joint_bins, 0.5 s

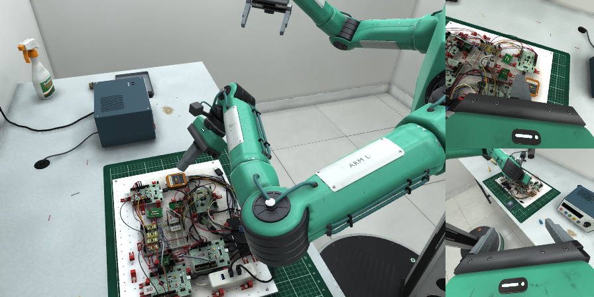R joints 69 29 -38 92 105 -91 136, 605 -73 313, -10 78 -62, 97 21 10, 110. L joints 67 54 -74 113 32 -106 -78, 613 384 97, 42 57 -70, 80 -60 -1, 0. Torso joints 627. Camera 211 916 662, 37 -70 -61, -88 -47 0

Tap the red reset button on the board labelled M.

128 128 128 128 128 128 128 255 181 105 50 137 176 102 216 0 128
